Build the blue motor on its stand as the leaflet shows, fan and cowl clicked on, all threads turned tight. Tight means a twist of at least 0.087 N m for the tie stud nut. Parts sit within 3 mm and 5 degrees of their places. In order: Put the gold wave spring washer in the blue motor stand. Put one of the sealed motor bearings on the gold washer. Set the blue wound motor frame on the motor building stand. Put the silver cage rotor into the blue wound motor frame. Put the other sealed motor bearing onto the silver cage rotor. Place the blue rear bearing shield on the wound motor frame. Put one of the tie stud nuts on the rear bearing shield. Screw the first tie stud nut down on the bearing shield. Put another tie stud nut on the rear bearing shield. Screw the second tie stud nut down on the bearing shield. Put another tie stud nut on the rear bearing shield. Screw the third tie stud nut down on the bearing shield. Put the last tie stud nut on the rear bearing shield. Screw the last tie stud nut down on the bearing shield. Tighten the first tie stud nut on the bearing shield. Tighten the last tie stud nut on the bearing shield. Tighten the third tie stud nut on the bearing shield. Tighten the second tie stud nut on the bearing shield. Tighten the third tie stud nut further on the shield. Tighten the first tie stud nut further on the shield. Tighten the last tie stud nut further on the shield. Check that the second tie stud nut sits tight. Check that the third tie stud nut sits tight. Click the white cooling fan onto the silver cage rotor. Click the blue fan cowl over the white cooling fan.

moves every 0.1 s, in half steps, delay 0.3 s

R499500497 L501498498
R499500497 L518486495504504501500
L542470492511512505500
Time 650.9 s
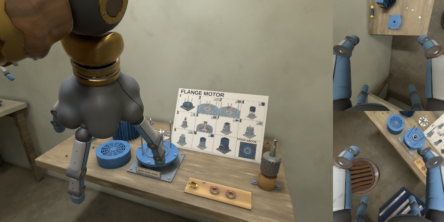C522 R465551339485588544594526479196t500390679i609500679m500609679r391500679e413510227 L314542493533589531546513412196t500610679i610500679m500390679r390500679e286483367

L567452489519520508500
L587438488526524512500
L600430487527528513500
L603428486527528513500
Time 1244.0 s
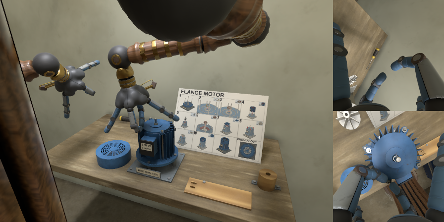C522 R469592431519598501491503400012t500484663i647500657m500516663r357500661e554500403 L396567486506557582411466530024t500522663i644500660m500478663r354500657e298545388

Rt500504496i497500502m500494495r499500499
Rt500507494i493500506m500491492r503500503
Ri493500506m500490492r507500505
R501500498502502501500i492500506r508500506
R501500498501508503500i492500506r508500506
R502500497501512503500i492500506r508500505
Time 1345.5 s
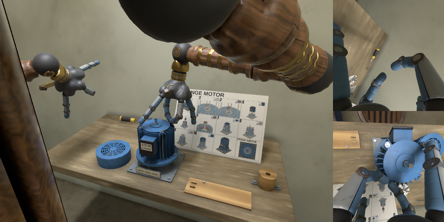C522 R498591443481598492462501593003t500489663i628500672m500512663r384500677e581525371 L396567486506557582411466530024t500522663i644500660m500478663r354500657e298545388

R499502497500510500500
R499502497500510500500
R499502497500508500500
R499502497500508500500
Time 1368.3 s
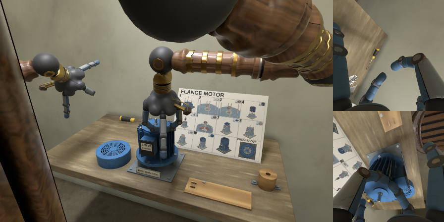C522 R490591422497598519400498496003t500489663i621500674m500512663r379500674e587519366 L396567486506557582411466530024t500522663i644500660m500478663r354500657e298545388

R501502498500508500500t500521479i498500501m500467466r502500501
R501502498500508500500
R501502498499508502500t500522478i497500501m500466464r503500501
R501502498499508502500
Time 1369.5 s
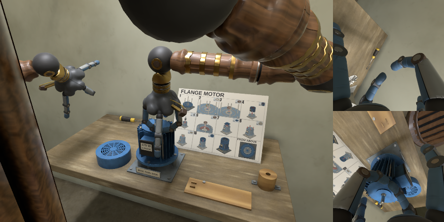C522 R490591422498598518401496513003t500489663i616500676m500512663r384500676e586523366 L396567486506557582411466530024t500522663i644500660m500478663r354500657e298545388

R501502498500508500500
R501502498500508500500
R501502498499508502500e499500502
R501502498499508502500
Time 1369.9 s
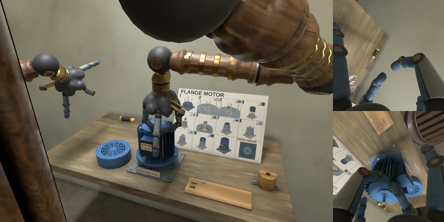C522 R490591422499598518402496519003t500489663i616500677m500512663r384500677e585524366 L396567486506557582411466530024t500522663i644500660m500478663r354500657e298545388

R501502498499508502500
R501502498500508500500
R501502498500508500500
R501502498499506502500
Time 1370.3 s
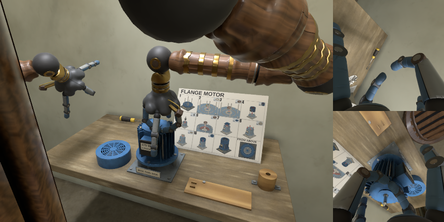C522 R490591422500599517403495524003t500489663i615500677m500512663r385500677e585524367 L396567486506557582411466530024t500522663i644500660m500478663r354500657e298545388

R501502498499504502500
hold
hold
hold
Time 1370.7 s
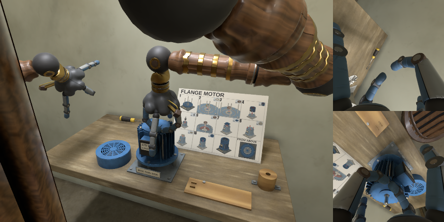C522 R490591422500599517404495529003t500489663i615500677m500512663r385500677e585525367 L396567486506557582411466530024t500522663i644500660m500478663r354500657e298545388

R501502498499520502500
R501502498495538504500
R501502498494546506500
R501502498494544506500
R501502498497528505500
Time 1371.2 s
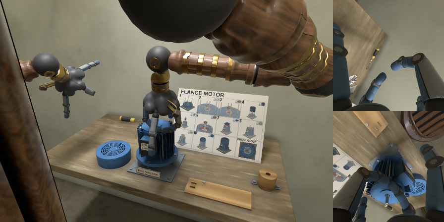C522 R490591422501599516406495535003t500489663i615500677m500512663r385500677e584527367 L396567486506557582411466530024t500522663i644500660m500478663r354500657e298545388

R501502498499510502500
hold
hold
hold
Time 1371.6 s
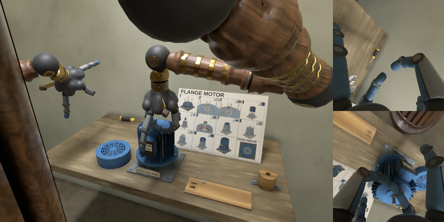C522 R490591422501599512420494560003t500489663i615500677m500512663r385500677e581533366 L396567486506557582411466530024t500522663i644500660m500478663r354500657e298545388

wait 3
R501502498498520503500
R503502499496540507500e490522493
R503502499494546508500
R503502499496544507500
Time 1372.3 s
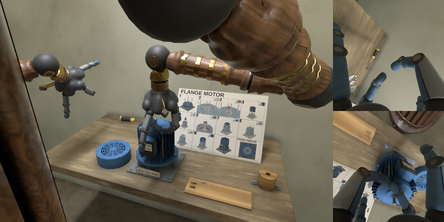C522 R490591422501599512420494560003t500489663i615500677m500512663r385500677e581533366 L396567486506557582411466530024t500522663i644500660m500478663r354500657e298545388

R501502498497528505500
hold
hold
hold
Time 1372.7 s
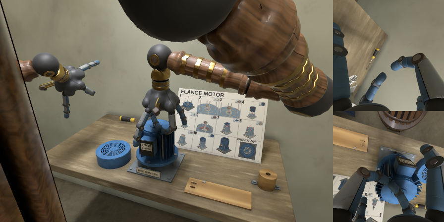C522 R490591422499600508442493581003t500489663i615500677m501512663r385500677e579538364 L396567486506557582411466530024t500522663i644500660m500478663r354500657e298545388

hold
R503502499498520503500e509482504
R503502499497540508500e510484499
R504504498496546509500
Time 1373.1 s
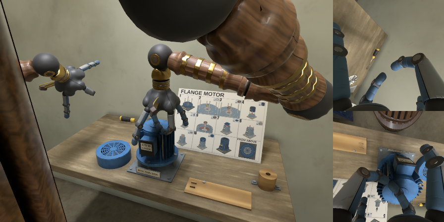C522 R490591422499600507446493584003t500489663i615500677m500512663r385500677e579539364 L396567486506557582411466530024t500522663i644500660m500478663r354500657e298545388

R501504498497544508500
R501504498498528506500
R501504498501512503500
R499504497500504500500m496465464
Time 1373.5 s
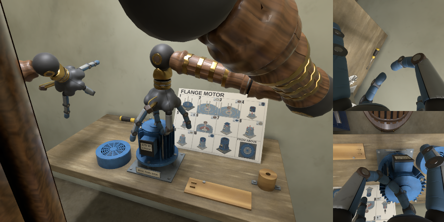C522 R490591422496600506466493594004t500489663i615500677m502512663r385500677e580538363 L396567486506557582411466530024t500522663i644500660m500478663r354500657e298545388

hold
hold
R501498498
hold
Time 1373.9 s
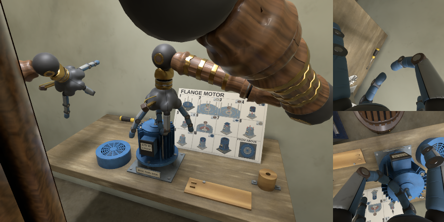C522 R490591422495600506478493597004t500489663i615500677m503512663r385500677e579541362 L396567486506557582411466530024t500522663i644500660m500478663r354500657e298545388

hold
hold
Rt500520481m497469469
R502502497t500509493m498485489
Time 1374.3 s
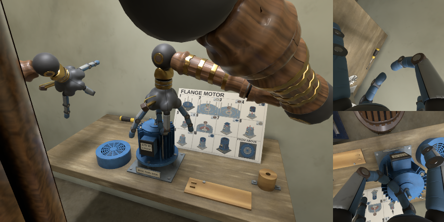C522 R490591422495600506478493597004t500489663i615500677m502512664r385500677e579541362 L396567486506557582411466530024t500522663i644500660m500478663r354500657e298545388

Rt500499500m501500500
Rm500501500
R501504498t500498500m500502500
R499502497t500497500m500503500
Rt500495500i502500499m500506500r498500499
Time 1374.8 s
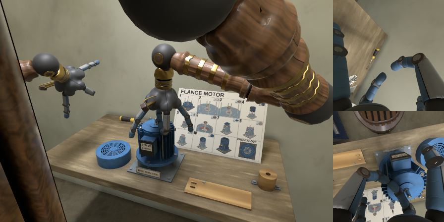C522 R490591422495600506478493597004t500488663i615500677m502512664r385500677e579541362 L396567486506557582411466530024t500522663i644500660m500478663r354500657e298545388

Rt500490500i515500492m499509500r484500492
Ri520500489m498507500r480500489
Rt500496500i520500488m498504500r478500485
Rt500501500i516500489m499501500r486500490
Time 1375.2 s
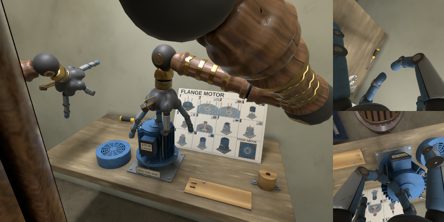C522 R490592422495600506478493597010t500485663i616500677m502515663r385500677e579541362 L396567486506557582411466530024t500522663i644500660m500478663r354500657e298545388

Ri511500491r489500491
R502498497t500501500i507500494r493500495
R502496497
R501496498i505500496
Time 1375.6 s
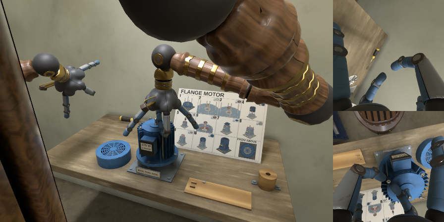C522 R490592422495600506478493597023t500478663i638500664m500521663r361500663e579541362 L396567486506557582411466530024t500522663i644500660m500478663r354500657e298545388

R501496498
Ri503500497
hold
hold
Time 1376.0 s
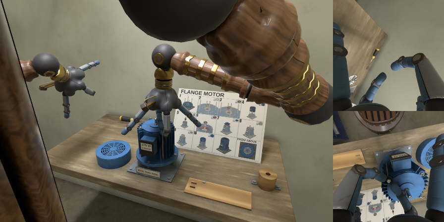C522 R490591422495600506478493597022t500479663i643500660m500521663r354500658e579541362 L396567486506557582411466530024t500522663i644500660m500478663r354500657e298545388

hold
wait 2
R498480499500492500500t500499500m500501500e511466517
R496462499501480498500e517432535
R486466503502452494500e507424550
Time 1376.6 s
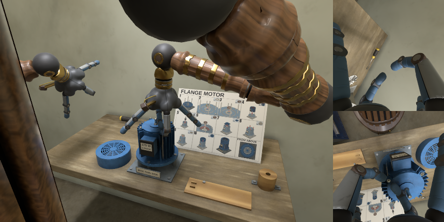C522 R490591422495600506478493597022t500479663i646500657m500521663r354500658e579541362 L396567486506557582411466530024t500522663i644500660m500478663r354500657e298545388

R477480506499422490500e492432559
R472488510499404487500e482436563
R472490510499400487500e476440561
R472490510498400489500e472446556
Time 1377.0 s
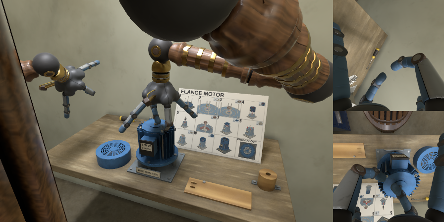C522 R488585423497600505453494588024t500478663i646500657m500522663r354500658e581530368 L396567486506557582411465530024t500522663i644500660m500478663r354500657e298545388

R473488508495400489500e469446554
R471488507492400490500e465446553
R470490509492400490500e465450549
R472490510491400492500e460454546
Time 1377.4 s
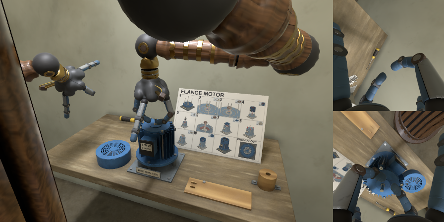C522 R482583426503600503405502532024t500478663i646500657m500522663r354500658e576516382 L396567486506557582411466530024t500522663i644500660m500478663r354500657e298545388

R473490508489400491500e460458543
R471490507488400492500e452460543
R472494510487404491500
R476510508487418494500
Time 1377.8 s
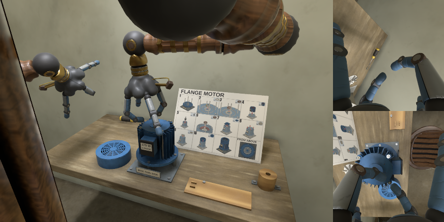C522 R475581428509600501410509457024t500478663i646500657m500522663r354500658e568505393 L396567486506557582411465530024t500522663i644500660m500478663r354500657e298545388

R482530505491436496500
R491540499494464498500
R499538497500488500500
R502522497
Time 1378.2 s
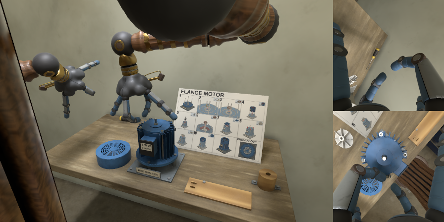C522 R470582430515599499458505410024t500478663i646500657m500522663r354500658e559498401 L396567486506557582411466530024t500522663i644500660m500478663r354500657e298545388

hold
hold
hold
hold
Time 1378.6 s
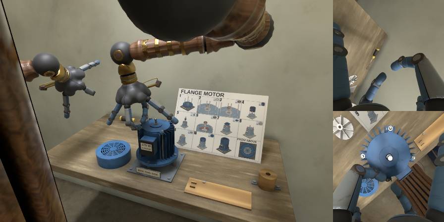C522 R469589431516599499468505406024t500478663i646500657m500522663r354500658e556501402 L396567486506557582411465530024t500522663i644500660m500478663r354500657e298545388

R501502498498496499500t500503500m500497500e495496504
R499506497498492499500t500503498i499500501m500496497e491494506
R499506497498490499500t500508494i494500505m500487491r503500503
R501506498501490498500t500501499i500500501m500498499r500500499
R501504498501490498500t500505498i497500503m500492496r502500502
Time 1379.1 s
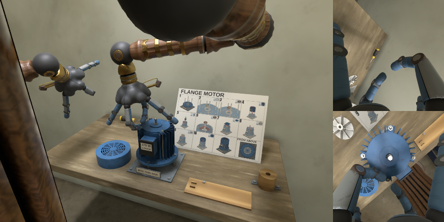C522 R469589431516599499469504405023t500479663i646500657m500522663r354500658e556501402 L396567486506557582411466530024t500522663i644500660m500478663r354500657e298545388

R499504497498492499500t500498504i503500497m500504505r498500498
R502502497498496499500t500501500i499500501m500498500r501500501
R502500497t500497503i501500498m500505504r499500499
Ri505500496r496500497
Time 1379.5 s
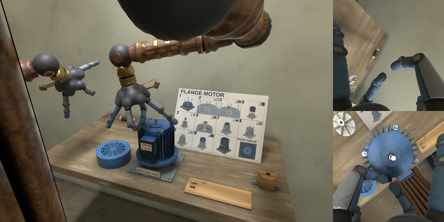C522 R469591431517599500476504403011t500484660i644500659m500514659r356500659e555501403 L396567486506557582411466530024t500522663i644500660m500478663r354500657e298545388

Ri505500496
Rt500502500m500498501r498500498
Rt500505500m500496501
R499500497t500505500m500495500
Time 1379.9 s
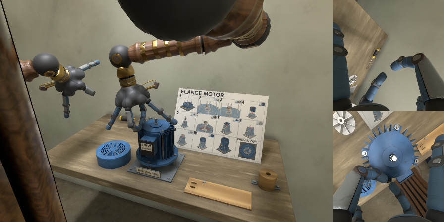C522 R469591431518598500478503403014t500483663i642500662m500516662r356500660e555501403 L396567486506557582411466530024t500522663i644500660m500478663r354500657e298545388

Rt500505500m500495500
Rt500505500m500494500
Rt500503500m500495500
Rt500501498i499500501m500497497r501500501
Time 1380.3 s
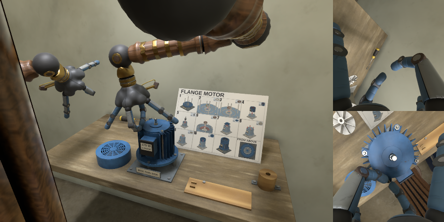C522 R469591431518598500478504403008t500487663i646500658m500514663r354500657e554501403 L396567486506557582411466530024t500522663i644500660m500478663r354500657e298545388

Rt500503496i497500503m500494494r505500504
Ri495500505r507500506
Rt500505497i494500505m500494496r508500506
Ri494500505m500493495r508500506
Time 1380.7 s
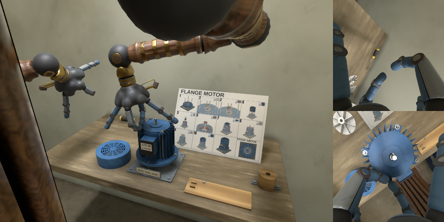C522 R468591431518598500478504403003t500488664i646500658m500511664r354500658e554501403 L396567486506557582411466530024t500522663i644500660m500478663r354500657e298545388

Rt500506497i495500504m500492495r508500506
Rt500506496i496500503m499491494r508500505
R502500497i496500503m499490493r508500505
Rt500507495i498500501m499489492r508500505
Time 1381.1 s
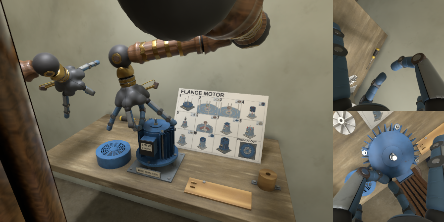C522 R469591431518598500478504403003t500489663i638500665m500511663r363500665e554501403 L396567486506557582411466530024t500522663i644500660m500478663r354500657e298545388

Ri502500498m499488491r503500502
R502500497502502501500t500508494i505500496r498500499
Ri508500494m499487490r495500497
R502500497500502500500t500509493m499486489r495500497
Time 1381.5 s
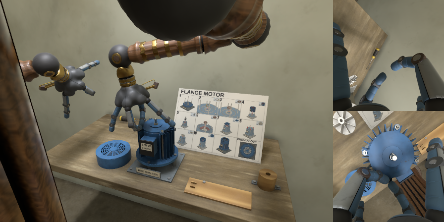C522 R469591431518598500478504403003t500489663i632500669m500512663r372500671e554501403 L396567486506557582411466530024t500522663i644500660m500478663r354500657e298545388

R502500497500504500500m499485489r496500498
Rt500510492m499485488
R502500497500502500500m499484488
R502502497500502500500t500511492m499483487r499500499
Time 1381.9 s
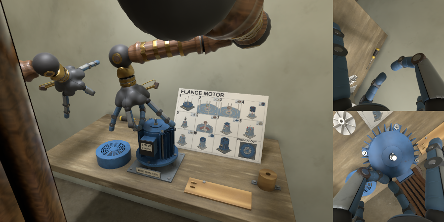C522 R469591431517599500477504403003t500489663i633500668m500512663r370500670e555501403 L396567486506557582411466530024t500522663i644500660m500478663r354500657e298545388

R502502497500504500500
Rt500512490m499482485
R502502497502502501500i503500498m499481484r502500501
R502502497502502501500
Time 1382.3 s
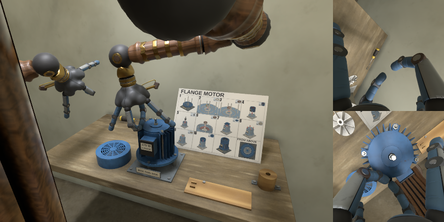C522 R469591431517599500475504403003t500489663i634500667m501511663r367500668e555501403 L396567486506557582411466530024t500522663i644500660m500478663r354500657e298545388

R502502497500504500500t500513489m499480483r503500502
hold
R502502497500502500500t500514488i499500500m499478481r503500502
R502502497502504501500
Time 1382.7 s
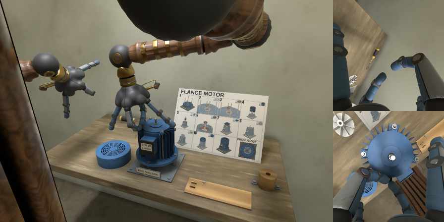C522 R469591431517599500473505404003t500489663i636500666m501511663r368500669e555501403 L396567486506557582411466530024t500522663i644500660m500478663r354500657e298545388

Rt500515487i499500501m499477480r502500501
Ri494500504m499476479r502500501
R502502497500504500500
Rt500516486i499500500m499475478r502500501
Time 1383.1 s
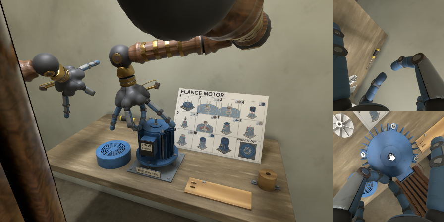C522 R468591431517599500471505405003t500489663i635500666m501512663r371500670e555502403 L396567486506557582411466530024t500522663i644500660m500478663r354500657e298545388

R502502497499504502500
Rt500517485i508500494m499474476r502500501
R502502497500504500500
Rt500518484i506500496m499473475r502500501
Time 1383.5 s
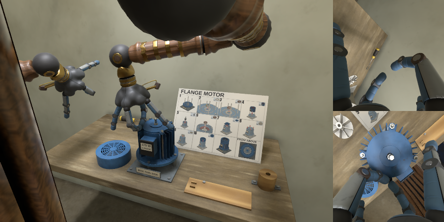C522 R469591431517599500469505405003t500489663i626500673m501511663r373500671e555502403 L396567486506557582411466530024t500522663i644500660m500478663r354500657e298545388

R502502497502502501500m498472474r502500501
R502502497502502501500t500519483i505500497m498472473r502500501
R502502497500504500500m498471472r502500501
R502502497500504500500
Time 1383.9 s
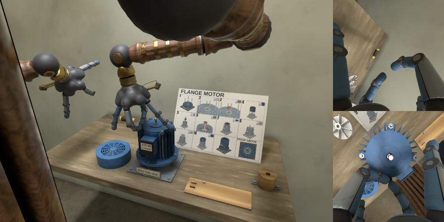C522 R469591431516599499467504406003t500489663i628500671m501512663r375500672e555502402 L396567486506557582411466530024t500522663i644500660m500478663r354500657e298545388

R502502497502506501500t500520482i499500500m499470471r502500501
R502502497502508501500t500521481i499500501m498469470r502500501
R502502497499508502500i497500502m498469469r503500501
R502502497499508502500t500521480i495500503m498468468r502500501
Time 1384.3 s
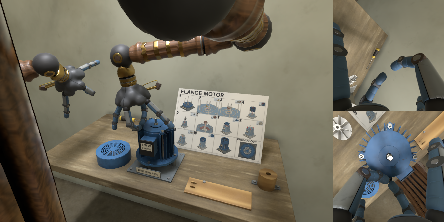C522 R469591431516599499465505406003t500489663i633500668m501512663r377500673e555502402 L396567486506557582411466530024t500522663i644500660m500478663r354500657e298545388

R502504497502508501500t500522479i497500502m498468467r502500501
R502502497502508501500i497500501m498467466
R502502497502508501500i497500502r502500501
R502504497502508501500t500523478m498466465r502500501
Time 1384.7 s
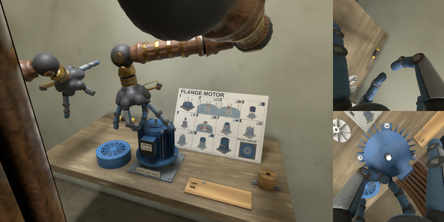C522 R469591431515599498460504408003t500489663i630500670m501512664r380500674e556503402 L396567486506557582411466530024t500522663i644500660m500478663r354500657e298545388

R502504497502508501500t500523477i495500503m498466463r502500501
R502502497502508501500i498500501m498465463r502500501
R502504497502508501500
R502504497500508500500t500524476i499500500r502500501
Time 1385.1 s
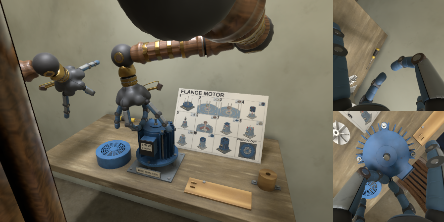C522 R468591431515599499456505411003t500489663i626500673m501512664r381500675e557504401 L396567486506557582411466530024t500522663i644500660m500478663r354500657e298545388

R502504497499510502500
R503504495501510503500i497500501m497465462
R503504495502508501500i496500502
R503504495502508501500e500498500
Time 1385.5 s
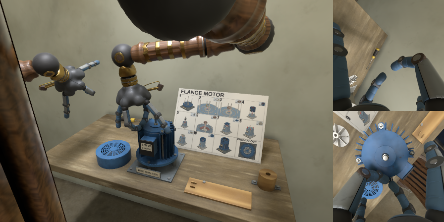C522 R468591431514599499451506413003t500489663i623500674m502512664r383500676e557505401 L396567486506557582411466530024t500522663i644500660m500478663r354500657e298545388

R503504495502508501500i496500502
R503504495502508501500
R503504495500506500500
hold
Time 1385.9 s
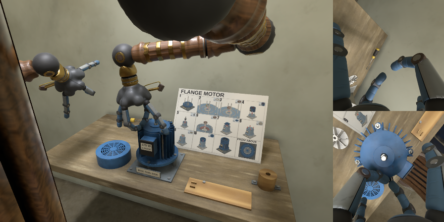C522 R468591431513599498447506416004t500489664i619500676m502512664r384500677e557505401 L396567486506557582411466530024t500522663i644500660m500478663r354500657e298545388

hold
R502498497500500500500
hold
hold
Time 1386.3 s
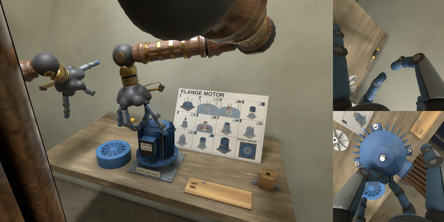C522 R468591431513599499444506417004t500489664i617500677m502512664r384500677e558505400 L396567486506557582411466530024t500522663i644500660m500478663r354500657e298545388

hold
R502498497500500500500
hold
Rt501524476i499500500m495465461
hold
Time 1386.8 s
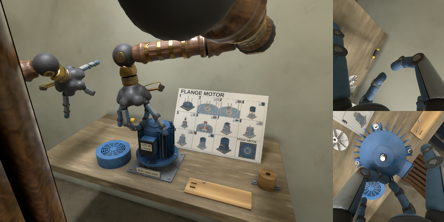C522 R468591431513599498445506417004t500489664i617500677m502512664r384500677e558505400 L396567486506557582411466530024t500522663i644500660m500478663r354500657e298545388

Rt501518484m497473475
R502500497500504500500t500506496i501500500m499491494
R503502495t500499500m500501500
Rt500498500
R502502497502502501500t500498500m500503500
R502502497t500497500m500504500
